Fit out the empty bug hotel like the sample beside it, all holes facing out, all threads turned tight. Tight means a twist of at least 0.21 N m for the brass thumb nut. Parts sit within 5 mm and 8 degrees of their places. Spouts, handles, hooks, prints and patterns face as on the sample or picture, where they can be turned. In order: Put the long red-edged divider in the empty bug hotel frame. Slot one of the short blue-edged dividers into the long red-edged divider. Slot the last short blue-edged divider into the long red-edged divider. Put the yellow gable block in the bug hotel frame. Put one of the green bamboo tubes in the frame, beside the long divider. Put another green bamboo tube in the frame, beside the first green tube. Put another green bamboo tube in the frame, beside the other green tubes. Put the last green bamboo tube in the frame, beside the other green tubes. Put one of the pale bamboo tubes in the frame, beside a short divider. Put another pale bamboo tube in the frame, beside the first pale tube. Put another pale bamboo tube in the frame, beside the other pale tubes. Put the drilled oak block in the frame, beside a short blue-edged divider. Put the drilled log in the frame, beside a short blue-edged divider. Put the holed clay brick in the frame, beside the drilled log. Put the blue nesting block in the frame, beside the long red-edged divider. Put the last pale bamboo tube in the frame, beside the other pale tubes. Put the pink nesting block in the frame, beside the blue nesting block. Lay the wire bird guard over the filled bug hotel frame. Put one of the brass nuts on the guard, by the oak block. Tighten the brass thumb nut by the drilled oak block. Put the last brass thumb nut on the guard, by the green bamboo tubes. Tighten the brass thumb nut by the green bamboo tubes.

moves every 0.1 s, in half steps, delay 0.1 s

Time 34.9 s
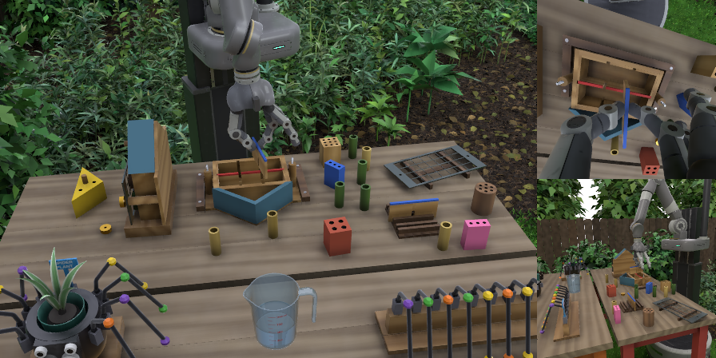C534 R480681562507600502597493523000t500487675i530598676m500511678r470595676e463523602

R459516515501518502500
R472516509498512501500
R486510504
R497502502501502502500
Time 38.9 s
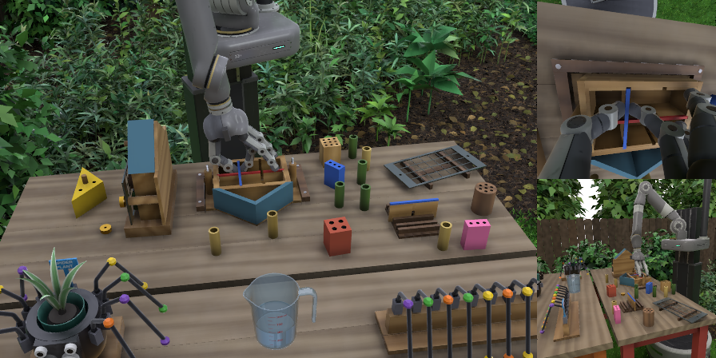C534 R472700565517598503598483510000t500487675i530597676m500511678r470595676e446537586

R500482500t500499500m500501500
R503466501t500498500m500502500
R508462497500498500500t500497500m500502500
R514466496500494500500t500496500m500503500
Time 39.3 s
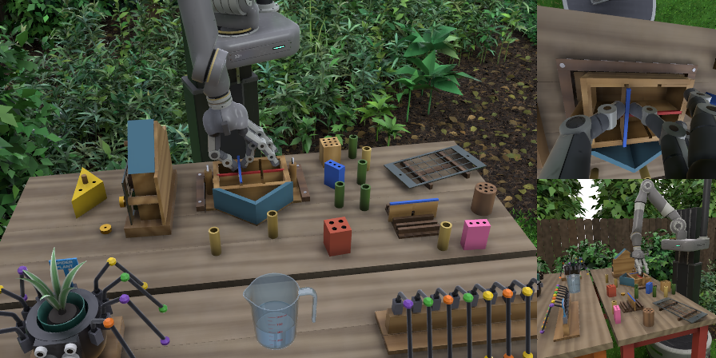C534 R472694564517598503598483511006t500485676i530597676m500513678r470595676e447532591

R528472489500486500500t500488500i500512493m500510500r500514493e529482515
R546478482500480500500t500488500i500516490r500520489e539488501
R562486474499474503500t500493500i500516490r500520488e544498490
R570490468499470503500i500515489m500503500r500516489e547504484
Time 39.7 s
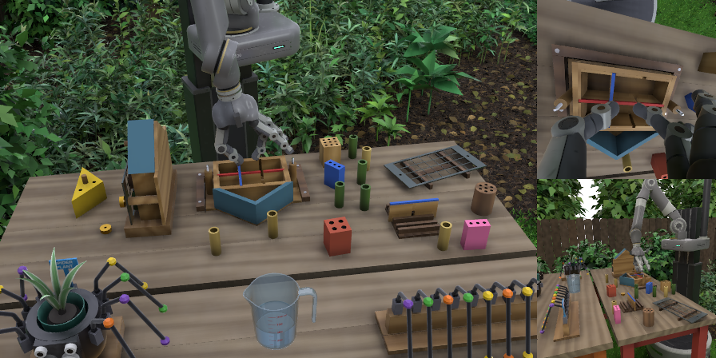C534 R482689560516599505595484525025t500474676i530612667m500522678r470613667e454530592

R576492469499468503500i500512491r500511491
R577492468498466501500i500508493
R577494468498466501500i500504496r500504497
R576498469498466501500
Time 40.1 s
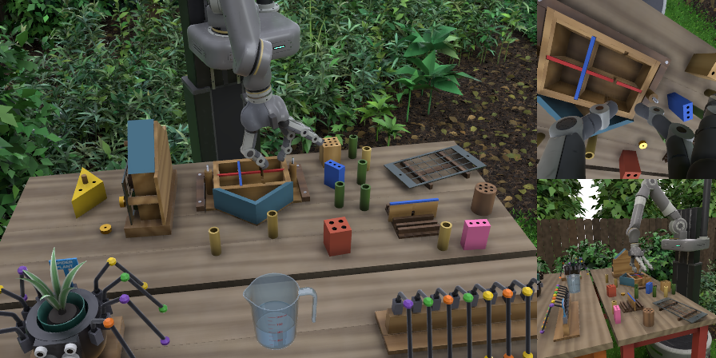C534 R499687553512599508586486549027t500474676i530621660m500523678r470623658e465532587

R576502469498466501500i500503497
R576504469498468501500i500503497
R575504468498468501500i500503497
R576504469498466501500i500503497
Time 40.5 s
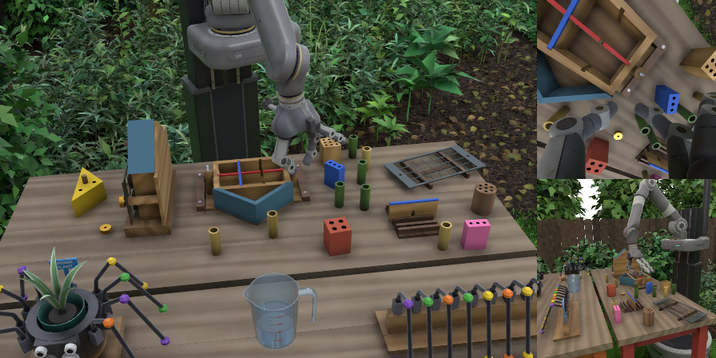C534 R516688547509599510570487570027t500474676i530618663m500523678r470625657e474537581

R576506469497466499500i500503497
R576506469497468499500i500503497
R575504468498468501500
R576504469496466501500i500505496
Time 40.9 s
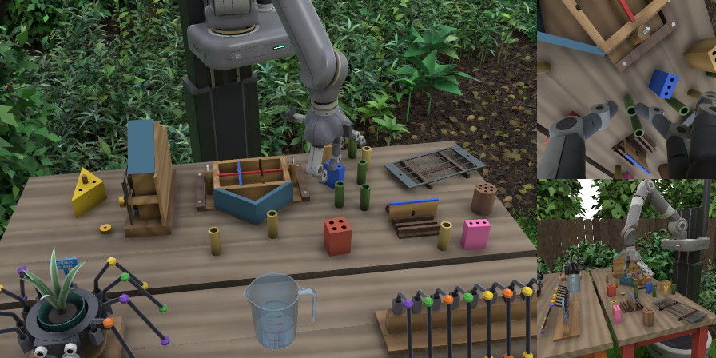C534 R532689540505599511550488586027t500474676i530616665m500523678r470625657e483545575

R576506469496466501500i500506495
R574506471497468499500i500505496
R576504469497468499500i500505496
R576504469497466499500i500505496
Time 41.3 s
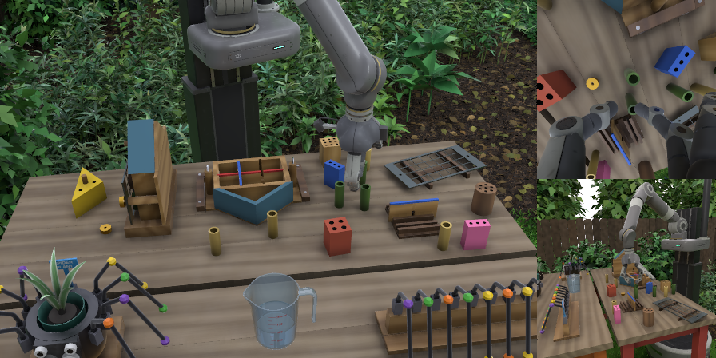C534 R549690533502600510526490596027t500474676i530620661m500523678r470625657e492553571

R576504469497466499500i500505496
R574506471497468499500
R568506472497470499500
R560504475497474499500i500502498
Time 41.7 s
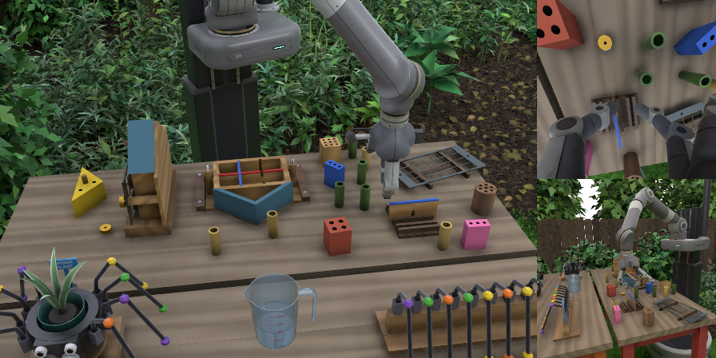C534 R566692526500600509501491600027t500474676i530623659m500523678r470625657e502564568

R547502481496480498500
R532502486496486498500
R517500493
hold
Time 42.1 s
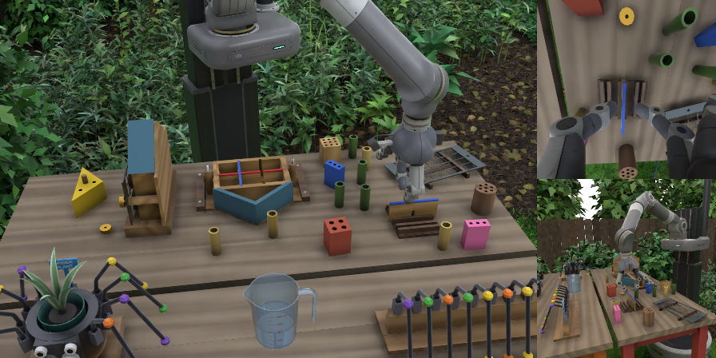C534 R573692523500600507489493599027t500474676i530623659m500524678r470625657e507569567

R499500498500500500500
R497500499
hold
R500502500t500504500i500502498m500496500
R497514499t500505500m500495500
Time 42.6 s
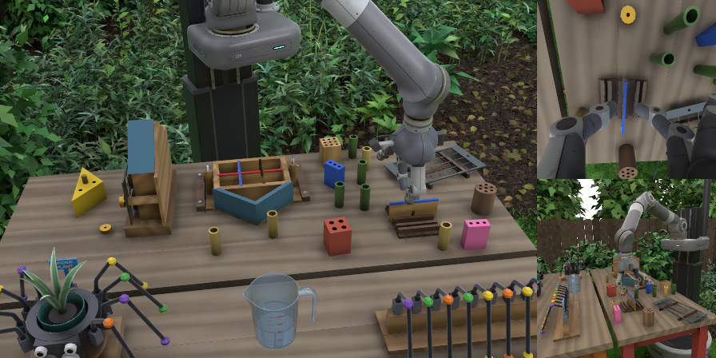C534 R573692523500600507489493599027t500474676i530623659m500523678r470625657e507569567

R497528499498500501500m500495500
R497530499t500505500m500495500
R498524501t500505500m500495500
R498518501t500505500m500495500
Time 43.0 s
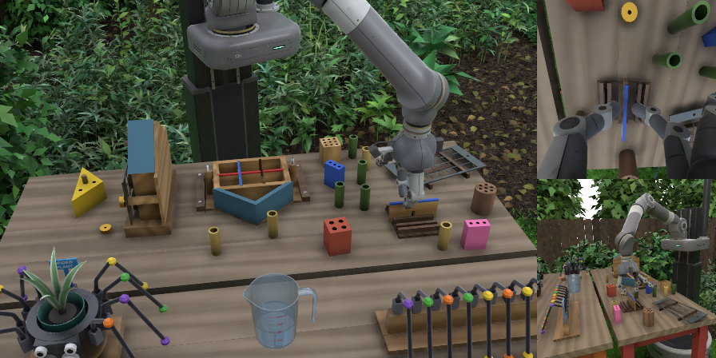C534 R573698523499600507489493599015t500479676i530622659m500517678r470625657e508573566

R499514498t500505500m500495500
Rt500505500m500495500
R500502500t500505500m500495500
Rt500502500m500499500
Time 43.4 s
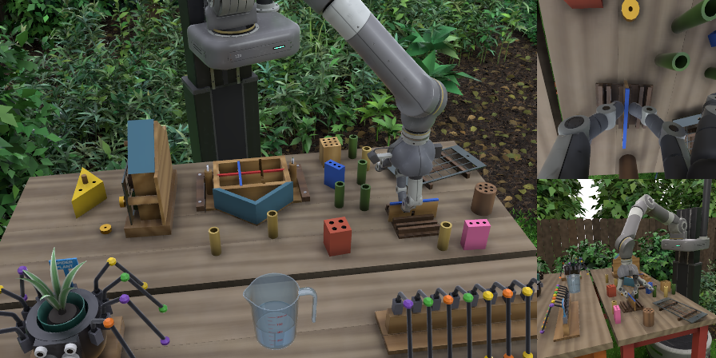C534 R573700523499600507489493599004t500485676i530622659m500512679r470625657e508574566

Rt500503499i500501498m500493497r500498501
Rt500507496i500498502m500486493r500494505
Rt500510495i500494505m500482491r500493506
R500498500t500510495i500493506r500492506
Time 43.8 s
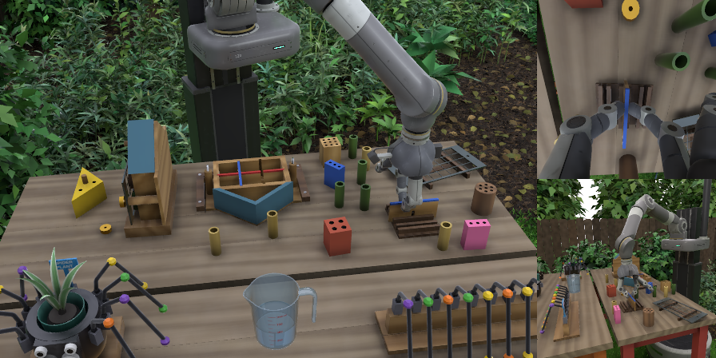C534 R573700523499600507489493599001t500486675i530619662m500510678r470621660e508574566

R500482500t500510496i500492506r500492506
R498466501500502500500i500493505r500492506
R495458503500508500500r500492505
R491458504500516500500i500499501r500492505
